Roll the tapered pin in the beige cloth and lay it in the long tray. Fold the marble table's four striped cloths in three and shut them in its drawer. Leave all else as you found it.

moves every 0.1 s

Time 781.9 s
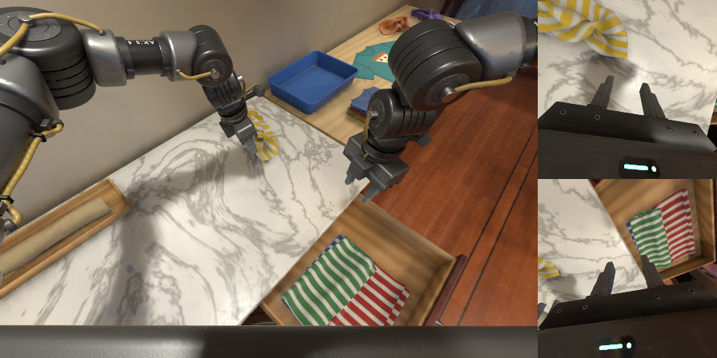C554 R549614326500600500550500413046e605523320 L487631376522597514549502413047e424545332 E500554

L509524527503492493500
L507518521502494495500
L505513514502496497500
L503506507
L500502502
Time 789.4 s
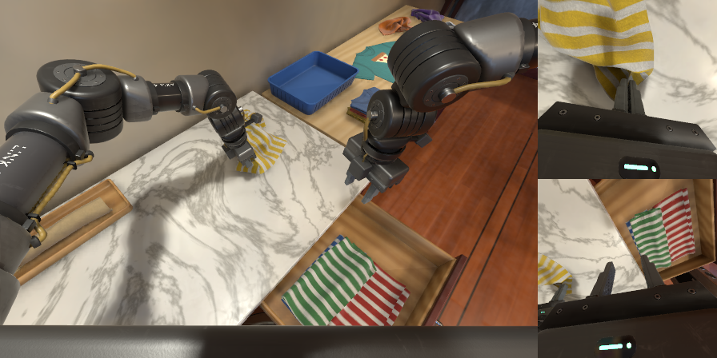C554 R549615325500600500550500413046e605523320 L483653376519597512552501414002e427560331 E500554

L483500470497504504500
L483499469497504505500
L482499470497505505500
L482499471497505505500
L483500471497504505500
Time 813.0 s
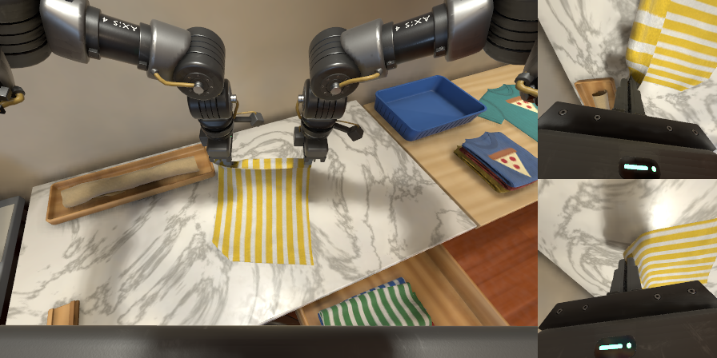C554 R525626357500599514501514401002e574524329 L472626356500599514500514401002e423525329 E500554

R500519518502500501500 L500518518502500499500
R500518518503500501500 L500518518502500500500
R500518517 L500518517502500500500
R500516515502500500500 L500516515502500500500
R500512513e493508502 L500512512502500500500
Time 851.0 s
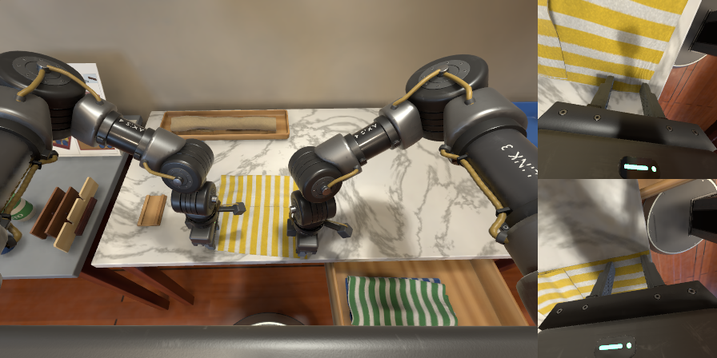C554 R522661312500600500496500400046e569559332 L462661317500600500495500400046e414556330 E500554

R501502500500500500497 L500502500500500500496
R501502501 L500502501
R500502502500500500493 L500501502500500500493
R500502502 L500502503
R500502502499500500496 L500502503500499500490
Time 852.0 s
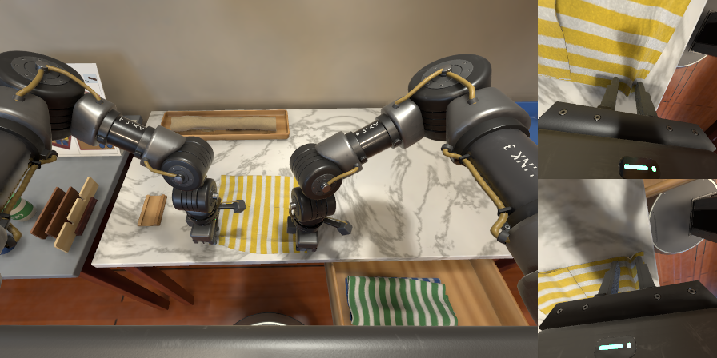C554 R522661314500600500496500400028e570559333 L462661318500600500495500400029e413556330 E500554

R500503503500500500496 L500502503500500500496
R500502503 L500502503
R501502503500500500497 L500502503500500500496
R501503503 L500501503
R501502503500500500496 L499502503500500500497
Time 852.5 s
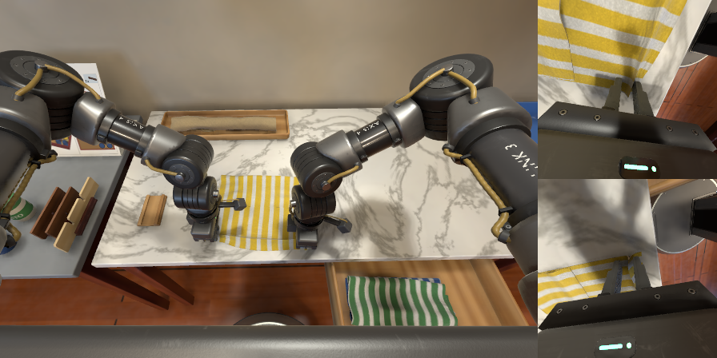C554 R522661315500600500496500400017e570558333 L462661320500600500495500400017e413556330 E500554

R500502503 L499502503
R500502503500500500497 L500502503500500500496
L500502503
R500503503500500500493 L500502504500500500493
R501502506500500500493 L500502506500500500493
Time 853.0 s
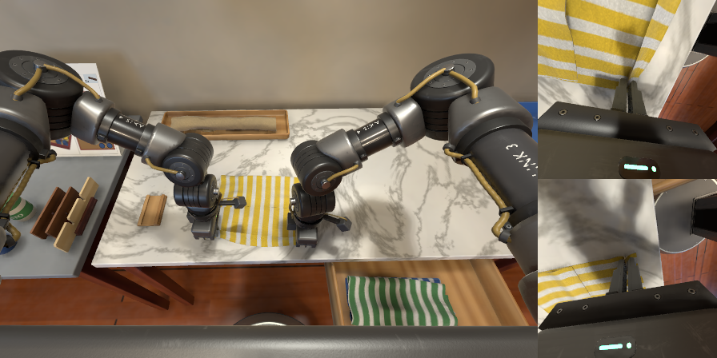C554 R522661316500600500496500400005e570558333 L462661321500600500495500400005e413556330 E500554

R501502506500500500495 L500502505
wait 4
R500503501
hold
hold
R500497503501500500500 L500496503501499500500
R501491505502500500500 L500490505502499500500
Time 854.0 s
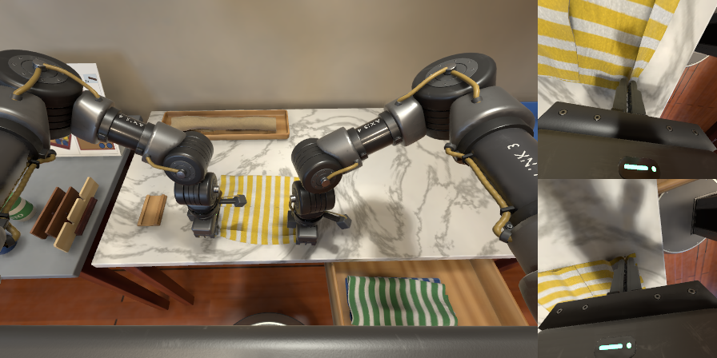C554 R522661318500600500496500400002e571558332 L462661322500600501495501400004e413555330 E500554

R501486507503500500500 L500485507503500500495
R500483507503500500500 L500483507503500500500
R500483508503500500500 L500483507503499500500
R501485510 L500485509502499500500
R501488513502500500500 L501488512502500500500
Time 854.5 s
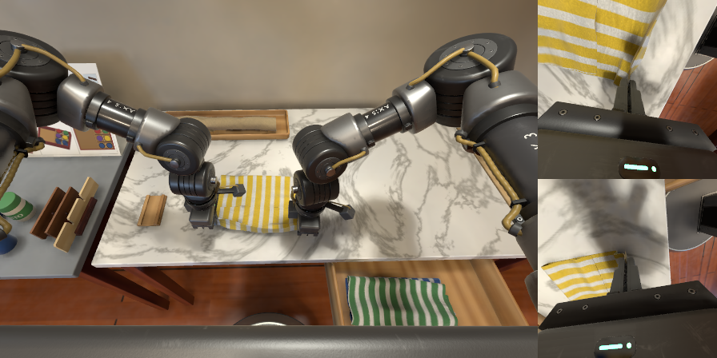C554 R522653322500600505496505400002e572551333 L462652326500600506496506400003e412549330 E500554

R501489517502500500500 L501489515502500500500
R501489518502500500500 L501489517
R501490518502500500500 L501490517502499500500
R501491519503500500500 L501491517
R501491519e499489500 L501491518502500500500e501490499
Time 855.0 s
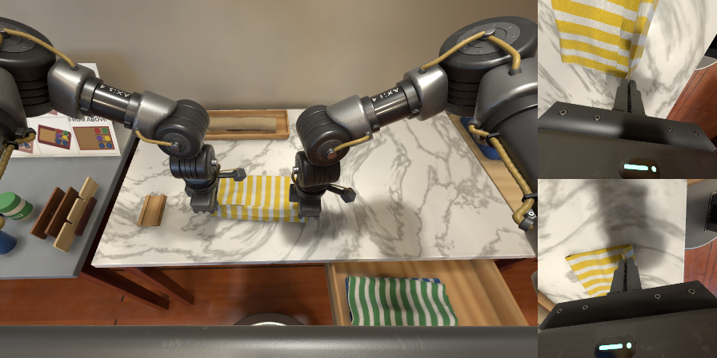C554 R523647331500600509496509400002e574546332 L462647334500600509497509400003e412544329 E500554

R501493519502499500500 L501493517502500500500e502491500
R501496519 L501496516
R501500518 L501500517501499500500
R501503517 L500503516
R501505517 L500505516
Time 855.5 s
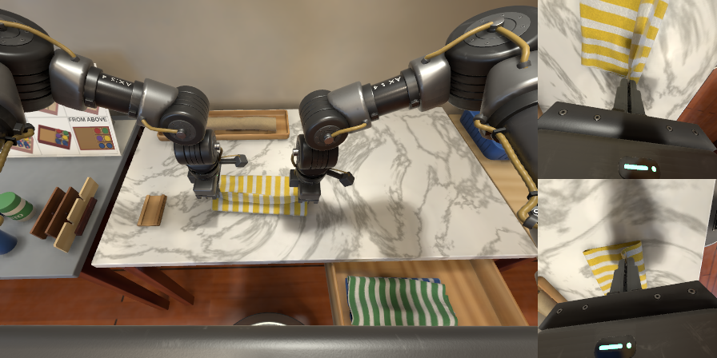C554 R523646340500599510497510401002e574544332 L463646343500599510498510401003e413543330 E500554

R501506517 L500506516
R501507517 L501507516
R501507517501499500500 L501507515
R501508515 L501507513
R501508512500500500500 L500508511500499500500
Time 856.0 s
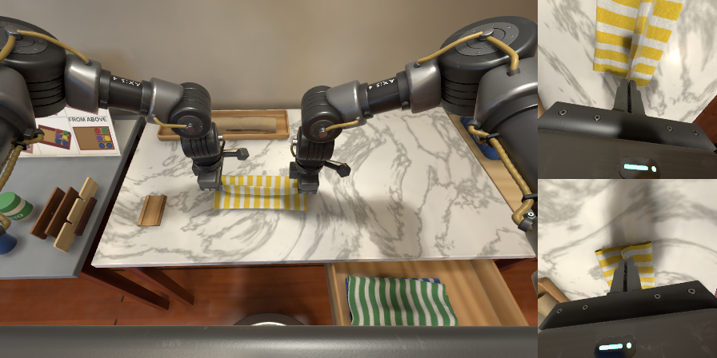C554 R524650350500599510498510401002e574547332 L463649351500599510498510401003e414546330 E500554

R500509510499500500500 L500509509499499500500
R500509509498500500500 L500510508498500500500
R500510508498500500500 L500510508
R501511508498500500500 L500510508498500500500
R501510508 L501510507
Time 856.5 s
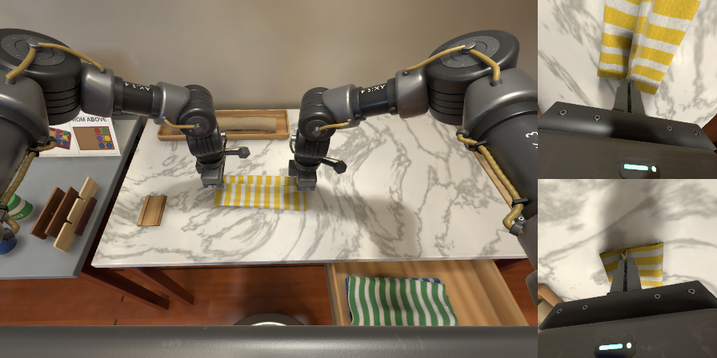C554 R524655354500600507497507400002e572551333 L463654356500600507498507400003e417550331 E500554

R501509507499500500500 L501509507499500500500
R500505504 L500506504
hold
hold
hold
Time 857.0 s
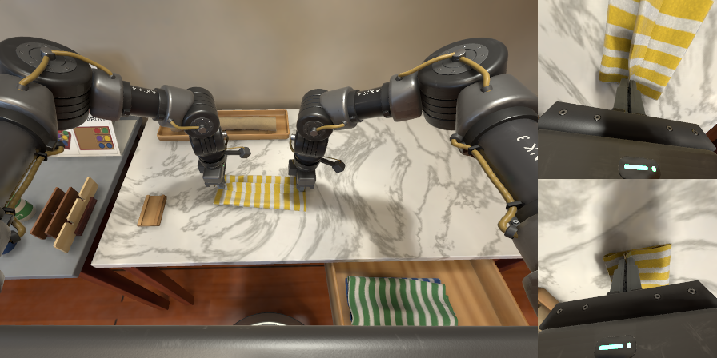C554 R524657357500600506497506400002e571553333 L463657358500600506498506400003e419552331 E500554

hold
R500500499498499500517 L501499499497500500517
R499499499496499500534 L501499498496500500534
L502499499497499500500
R498499501498500499540 L502499501498499500535
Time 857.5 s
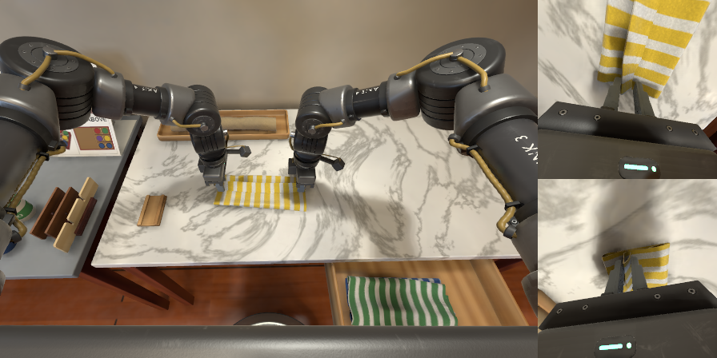C554 R524657356500600502498502400021e570553333 L464657357500600502498502400030e420552331 E500554

R497499504498500499529 L503499503498500500500
R497500506499500500530 L503500506499500500521
R497501507499500500500 L503501507499500500500e509498501
R497500507499500500516e492500500 L503500508499500500515
R497499508e491497500 L504499508
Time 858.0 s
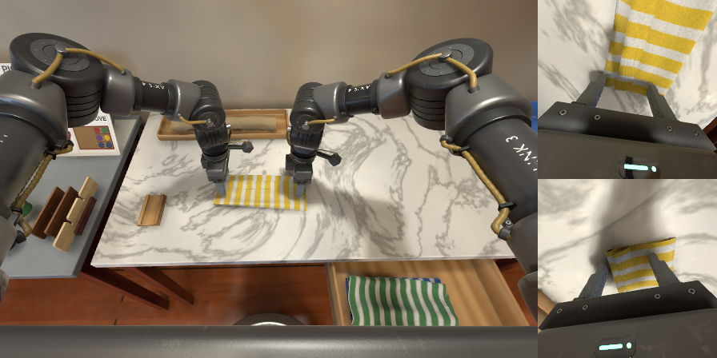C554 R522657359500600500498500400080e566553333 L465657360500600500499500400079e424551332 E500554

R497499508500500500515 L503500507500500500515
R497501507 L502501506
R497500507 L502500507
R498501504 L502500505
hold
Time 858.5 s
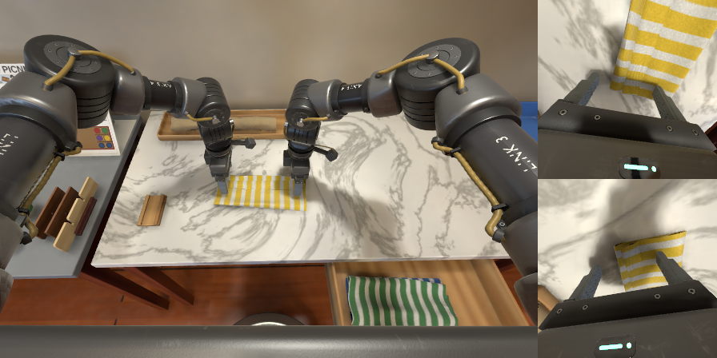C554 R521657363500600500498500400095e562553333 L467657364500600500499500400094e427552332 E500554

hold
hold
R500500503 L500501503
R500502506 L500503506
R500503508 L500504507
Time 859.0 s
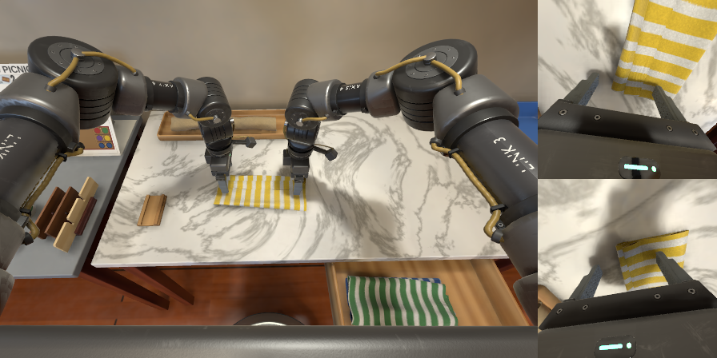C554 R521657364500600500498500400095e561554333 L467657365500600500499500400094e428553332 E500554

R501503507 L500504506500501500500
R501502506 L500503505
R500503504 L500503504
R500503503 L500503503
R500503502 L500503503
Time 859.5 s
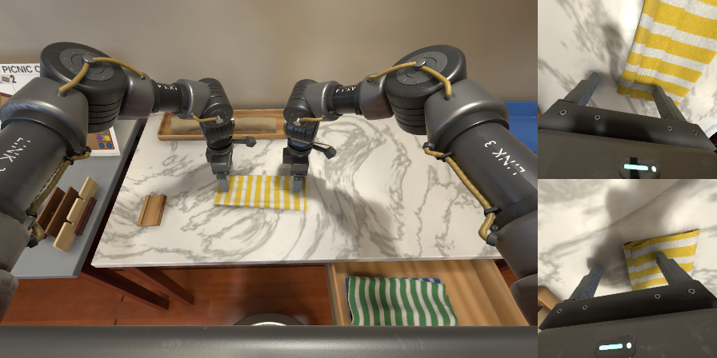C554 R521659367500600500498500400095e559556332 L466659368500600499498499400094e430555332 E500554

R500502503 L500502503
R500501503 L500501503
R500500503 L500500503
R500500503 L500500503
R500500504 L500500503
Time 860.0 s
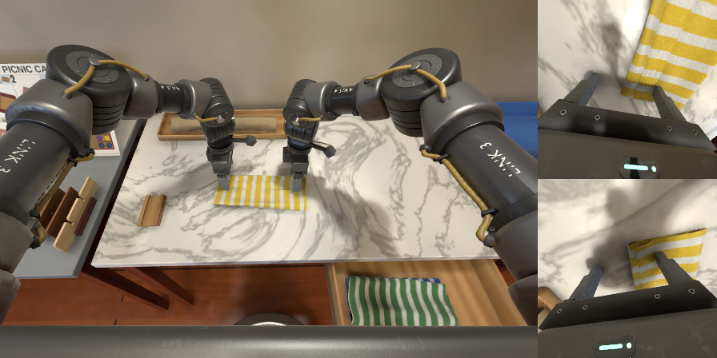C554 R521660369500600500498500400095e558557332 L466660369500600500498500400094e431556332 E500554

R500500504 L500500504
R500500504 L500500504
R500500504500501500500 L500500504
R500500504 L500500504
R500500503 L500500503
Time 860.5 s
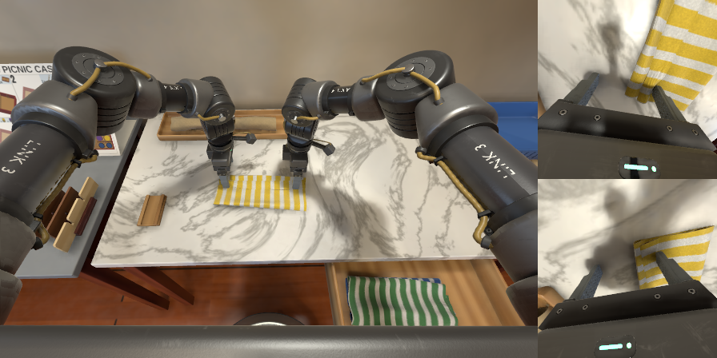C554 R521660371500600500498500400095e556557332 L466660372500600500498500400094e433556332 E500554

R500500502 L500500502
hold
hold
hold
hold
R500498499501499501500
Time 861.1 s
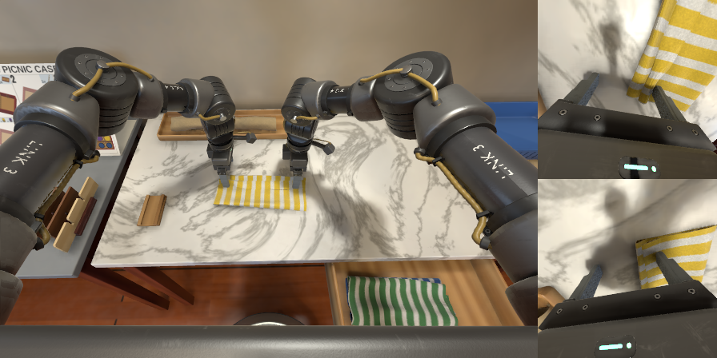C554 R521660371500600500498500400095e556558332 L466660372500600500498500400094e433556332 E500554

R500496497
R501496495
R500499494
R500500494
R500500494
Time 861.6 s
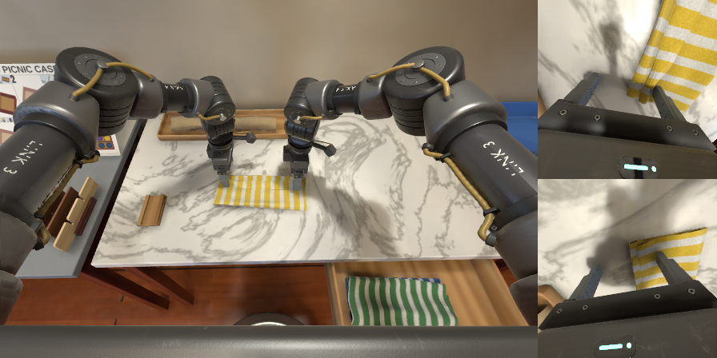C554 R521659369499600500498500400095e559556332 L466660372500600500498500400094e433556332 E500554

R500501495
R500502496
R500503497
R500503499
R500502501
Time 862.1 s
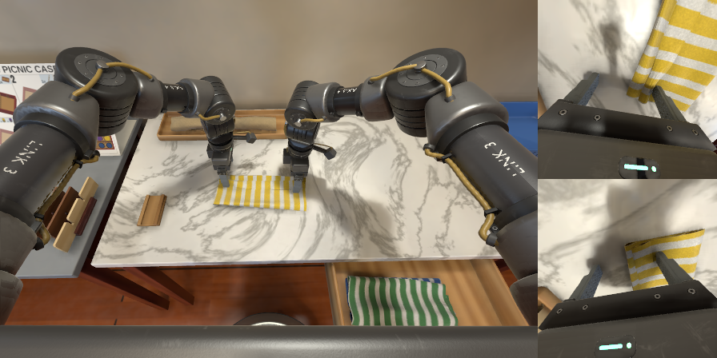C554 R521660367499600500498500400095e560557332 L466660372500600500498500400094e433556332 E500554

R500501503
R500500504
R500500504
R500499504
R500499503
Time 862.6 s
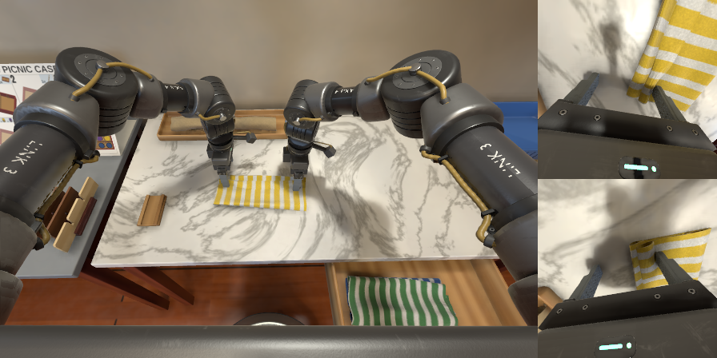C554 R521660369499600500498500400095e559557332 L466660372500600500498500400094e433556332 E500554

R500499504
R500500504
R500500503
R500500503
hold
